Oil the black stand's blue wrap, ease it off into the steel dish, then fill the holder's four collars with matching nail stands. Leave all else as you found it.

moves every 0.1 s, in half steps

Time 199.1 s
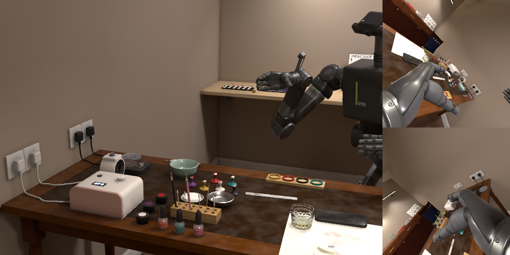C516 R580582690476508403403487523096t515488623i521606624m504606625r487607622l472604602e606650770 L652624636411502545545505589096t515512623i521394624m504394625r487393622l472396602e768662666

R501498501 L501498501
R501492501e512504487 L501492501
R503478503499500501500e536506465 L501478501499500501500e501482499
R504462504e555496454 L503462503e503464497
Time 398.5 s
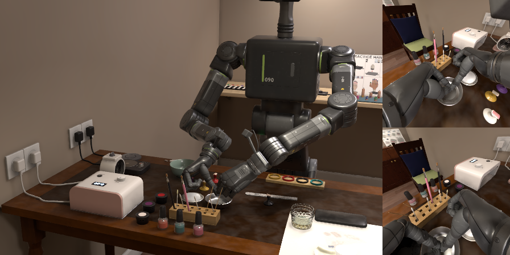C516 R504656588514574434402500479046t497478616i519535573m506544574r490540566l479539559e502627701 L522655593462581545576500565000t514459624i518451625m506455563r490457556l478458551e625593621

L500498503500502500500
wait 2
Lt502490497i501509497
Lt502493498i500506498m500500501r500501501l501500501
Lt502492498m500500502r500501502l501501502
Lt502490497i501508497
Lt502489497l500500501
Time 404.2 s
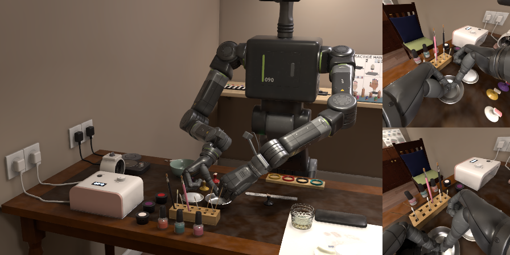C516 R504656588514574434402500479046t496478615i519535573m506544574r490540566l479539559e502627701 L523657593462581545577500564000t511460625i517452625m507456565r490458558l478459552e625594622

L505502503t505487496i502510496l501500500
L503502503t505486496i502510496m500499499r500499499l500499499
L503502503t505485495i501511495r500499498
L501502504t505484495i501511495m500499498l500499499
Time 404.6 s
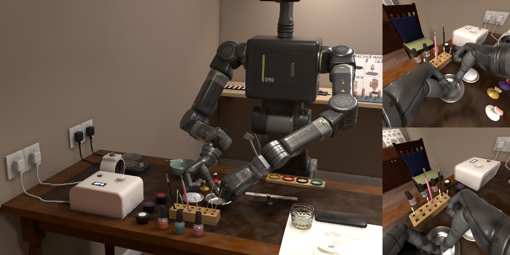C516 R504656588514574435402500479046t495478615i519535573m506544574r490540566l479539559e502627701 L523657593462581545576500564000t511459625i518453624m506455564r490457557l478458552e626595622

L501504504l500500499
L501502504r500500499
L502502506
hold
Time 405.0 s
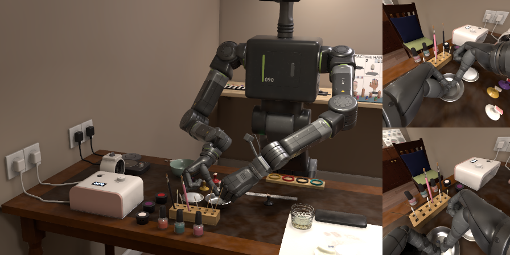C516 R504656588514574435402500479046t495478615i519535573m506544574r490540566l479539559e502627701 L523658593462581545577500564000t510460625i518454624m507455563r490457556l478458551e626595622

Lt505497499i499495501m500501503r500501502l501501502
Lt504498499i499494502m500502506r500502505l501502505
Lt504498499m500501508r500502507l501502506
R501498501 Lt503494498i501503499
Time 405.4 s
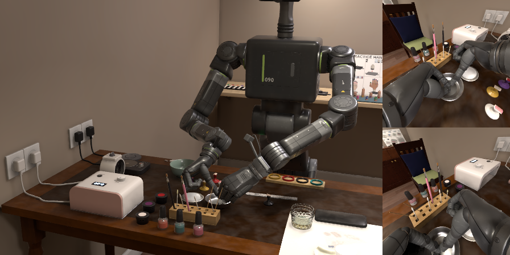C516 R504656588514574434402500479046t496478616i519535573m506544574r490540566l479539559e502627701 L523659594462581545577500564000t511459624i517449626m507457568r490459561l479460555e626595623

Lt503494498m500500501r500500501l500500501
Lt503493499i502507498l500499499
Lt503494499m500500498r500500498
Ll501500499
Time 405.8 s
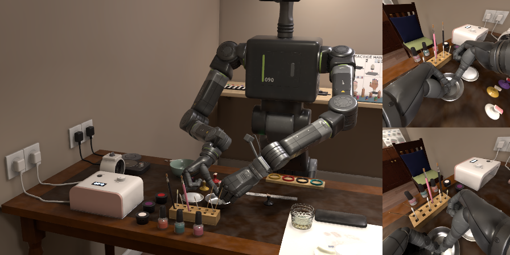C516 R504655588514574434402500479046t496478615i519535573m506544574r490540566l479539559e502627701 L523659593462581545577500564000t512458625i519450626m507456569r490459562l478460556e626595623

Lm500500499r500500499
hold
Lt502495498i500505498l500500499
hold
hold
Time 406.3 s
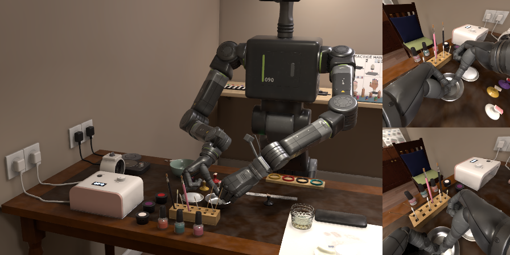C516 R504655588514574435402500479047t496477615i519535573m506544574r490540566l479539559e502627701 L523659593462581545577500564000t512460624i519452625m507456568r490459561l478460555e626595623

Li501503498
hold
Lt502494498
Lt502495498i500502499
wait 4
Li501501499
Lt502495498i501501499
hold
Li500501499
Li500501499
Li500501499
hold
Lt501496499i500500499
Li500500499
Li500500499
Li500500499
Li500500499
Li500500499
Li500500499
Li500500499
Li500500499
Li500500499
Li501500499
Li501500499
Li500500499
Li500500499
Li500500499
Li500500499
Li500500499
Li500500499
Li500500499
Li500500499
hold
hold
Li501500499
Li501500499
hold
Li500500499
Li500500499
Li500499499
Li500499499
Li500500499
Li500500499
Li500500499
Li500500499
Li500499499
Li500499499
Li500499499
Li500500499
Li501499499
Lt501497498i501499499
Li500499499
Li500499499
Li500499499
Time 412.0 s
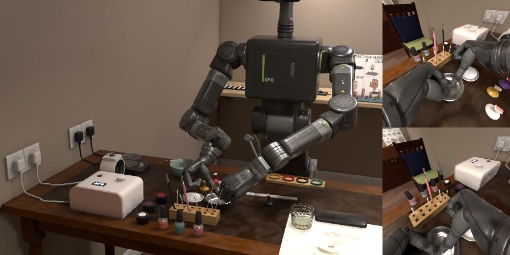C516 R504655588514574435402500479048t496477615i519535573m506544574r490540566l479539559e501627701 L523659593462581545577500564000t512460623i521452625m507456568r490459561l478460555e626595623

L503498497i500499499
L506498495i500499499
L509496489i500499499
L511490485i500496500
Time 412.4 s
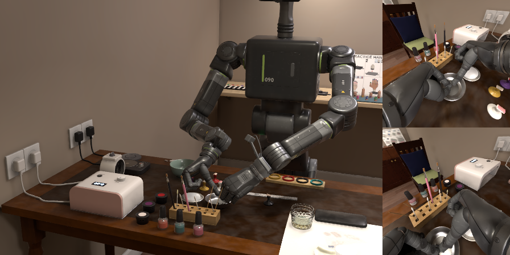C516 R504656588514574435402500479047t497478615i519535573m506544574r490540566l479539559e502627701 L524658592462581545577500564000t511461623i521453624m507456568r490459561l478460555e626596623

L511484485500500500500t501497499i500496500
L511480488
L507484493i500497500
L504490499i500497500
